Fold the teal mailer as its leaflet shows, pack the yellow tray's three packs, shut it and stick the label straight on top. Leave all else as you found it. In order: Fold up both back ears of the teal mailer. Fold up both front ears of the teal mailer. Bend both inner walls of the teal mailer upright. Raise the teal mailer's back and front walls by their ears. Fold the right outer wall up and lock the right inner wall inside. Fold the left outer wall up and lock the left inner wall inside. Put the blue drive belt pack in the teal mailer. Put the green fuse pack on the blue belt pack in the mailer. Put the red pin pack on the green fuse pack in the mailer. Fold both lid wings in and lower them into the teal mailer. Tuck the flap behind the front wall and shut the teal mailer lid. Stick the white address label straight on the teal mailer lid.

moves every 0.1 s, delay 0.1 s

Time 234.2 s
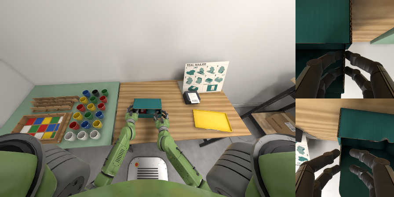C554 R522665332500542591401516493016t519484647i518517647m482517646r482484647e569636215 L470671349502538592400498503000t519505645i518493646m482493646r482505646e440640221 E500554

R479489485495483466500t500505500i500495500m500495500r500506500
R484490489496481465500t500505500i500495500r500506500
R487489491497481465500t500505500i500495500m500495500r500506500
R487487492497481465500t500505500i500495500m500495500r500506500
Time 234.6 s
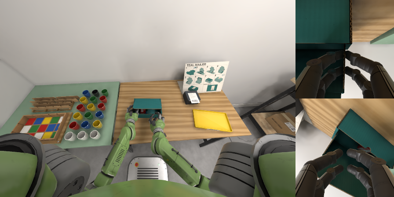C554 R513661326500548588425558468005t519490647i518511647m482512646r482490647e572636221 L470671349502538592400498503000t519505645i518493646m482493646r482505646e440640221 E500554

R487483495496480465500t500505500i500495500m500495500
R487477499496480466500i500495500m500495500 Lr500459467
R488471504494481470500t500503498i500495498m500495498r500506497
R490469509491483475500t500514493i500480490m500480490r500521489
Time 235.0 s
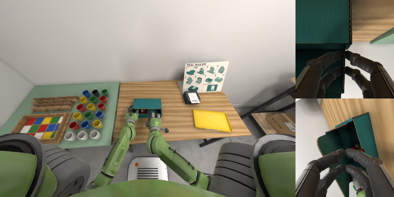C554 R508653325500553585473582449000t519494647i518508647m482508647r482494648e569636227 L470671349502538592400498503000t519505645i518493646m482493646r482505646e440640221 E500554

R493475513491488483500t500509496i500487494m500488494r500514493
R496483513492493491500t500504499i500494498m500495498r500506498
R498492508495497496500t500503499i500495498m500496498r500505498
hold
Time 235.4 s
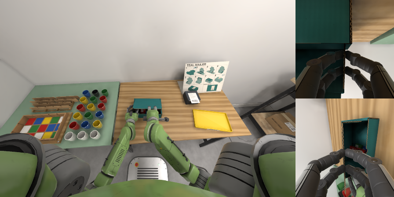C554 R506644330500563577499577437000t519495647i518507647m482507647r482495647e558636233 L470671349502538592400498503000t519505645i518493646m482493646r482505646e440640221 E500554

Rt500503498r500505497
Ri500495497
hold
Rm500496498
R500500500497500500500r500505498
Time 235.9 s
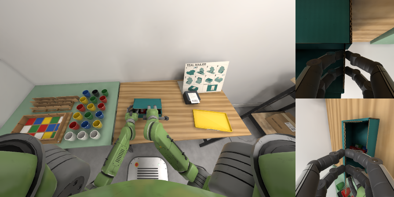C554 R505644330500564577500577436000t519495646i518507646m482507646r482495646e557636234 L470671349502538592400498503000t519505645i518493646m482493646r482505646e440640221 E500554

R500500502492500500500
R501500504486501500500i500496498r500504498
R500499506479501500500t500502499
R499500506477500500500
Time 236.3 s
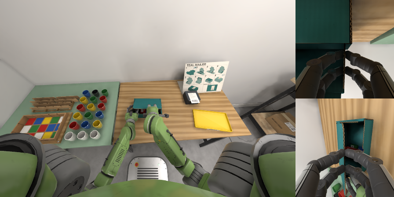C554 R506645331501575567499567425000t519495646i518507646m482508646r482495646e552635238 L470671349502538592400498503000t519505645i518493646m482493646r482505646e440640221 E500554

R499501505480500500500
R500503502486500500500
R501506500492500500500t500508496i500488494m500488494r500512494 L500500500
R501507499t500509496i500487494r500514494
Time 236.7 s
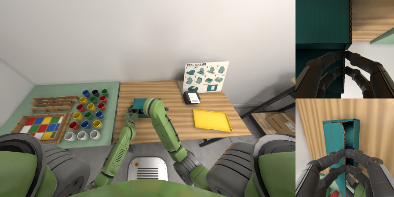C554 R505646332500589546499546411000t519494646i518507646m482508646r482495646e543631249 L470671349502538592400498503000t519505645i518493646m482493646r482505646e440640220 E500554

R500506498t500505498i500492497m500492497r500509497
R500505499t500503499i500493498m500494498r500509497 L500500500
Rt500504499i500491497m500492497r500510496
Rt500503499i500493498m500493498r500508497
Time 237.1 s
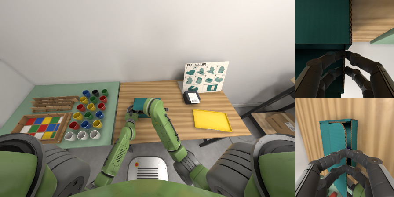C554 R505648332500590545499545410000t519497645i518506646m482505645r482497646e543631250 L470671350502538592400498503000t519505645i518493646m482493646r482505646e440640221 E500554

Rt500504499i500492497
hold
Rm500493497 Lt500485492i500524487m500524487r500476486
Lt499500500i500501500m500501500r500499500
Lt500501500i500499500m500499500r500501500
Lt500501500i500499500m500499500r500501500
Lt500501499i500499499m500499499r500501499
Lt500502499i500498499m500498499r500501499
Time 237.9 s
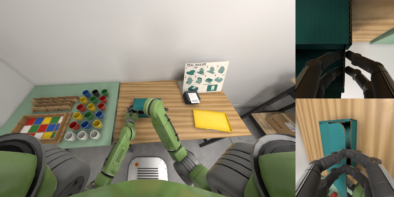C554 R505648332501590544499544410000t519498646i518505646m482505646r482497646e543631249 L470671350502538592400498503001t518508646i518491647m482491647r482508647e440640221 E500554

Lt500509499i500491499m500491499r500511499
Lt500515501i500486500m500486500r500518499
Rt500504498m500492497r500509496 Lt500519501i500482501m500482501r500520500
R500501500500500500500m500493497r500508496 Lt500519501i500481501m500481501r500519501
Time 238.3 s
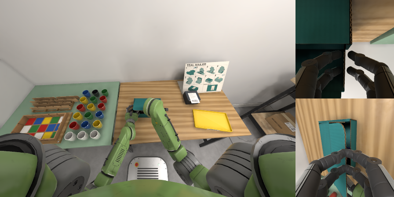C554 R505648332501590544499544410000t519498646i518505646m482505646r482497646e543631249 L470671350502538592400498503016t518516645i518484646m482484646r482515646e440640221 E500554

Lt500519500i500481500m500481500r500518500
Lt500518500i500480500m500481500r500518500
Lt500518500i500480500m500481500r500519500
Lt500518500i500480500m500481500r500519500
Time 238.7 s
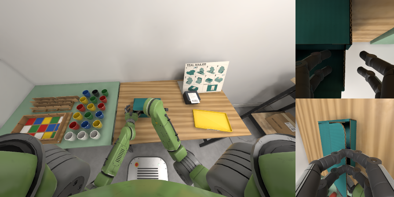C554 R505648332500590544499544410000t519498646i518505646m482505646r482498646e543631249 L470671350502538592400498503061t518539646i518462647m482462647r482538646e440640221 E500554

Lt500518500i500481500m500481500r500519500
Lt500515500i500484500m500483500r500517500
Li500490500r500511500
hold
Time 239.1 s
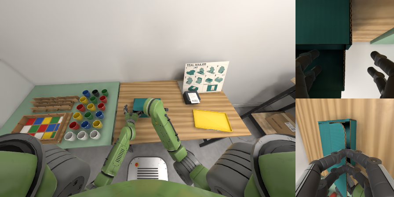C554 R505648332500590544499544410000t519498646i518505646m482505646r482498646e543631249 L470671350502538592400498503106t518561647i518439647m482440647r482560647e440640221 E500554

Lt500502500
Rr500508497 Lt500501500
hold
hold
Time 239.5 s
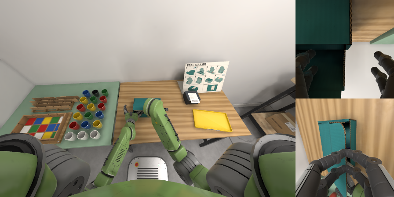C554 R505648332500590544499544410000t519498646i518505646m482505646r482498646e543631249 L470671350502538592400498503115t518566647i518434647m482434647r482565647e440640221 E500554

Ri500491496m500492496r500509496
Ri500492496r500508496
hold
L500499499
L500498496
Ri500492497m500492497 L500496492
L501494487
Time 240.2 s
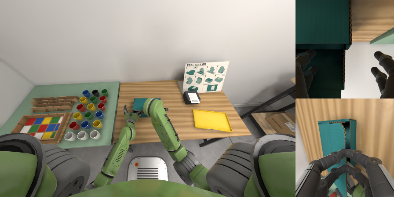C554 R505648332500590544499544410000t519497646i518505646m482506646r482498646e543631249 L470671349502538592400498503115t518566647i518434647m482434647r482565647e440640220 E500554

L501493482
L500493478
L498493477499499500500
L490493479495495500500
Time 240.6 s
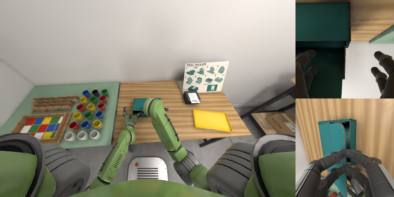C554 R505648332500590544499544410000t519497646i518505646m482505646r482498646e543631249 L470668342502538592400497503115t518566647i518434647m482434647r482565647e436638215 E500554

L477493483487490499500
L466494491479490502500
L461495501474495507500
Rt500504498i500493497m500493497r500506497 L461495509472503512500
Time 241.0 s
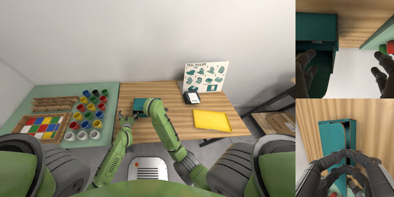C554 R505648332501590544499544410000t519497646i518505647m482506647r482498646e543631250 L461666335492554584400496493115t518566647i518434647m482434647r482565647e436636212 E500554

Rt500505498i500492496m500492496r500507497 L466494517473513516500
Ri500491496 L471494523474522518500
L480495526478530517500
Ri500491496m500493497r500506497 L488495528481535515500
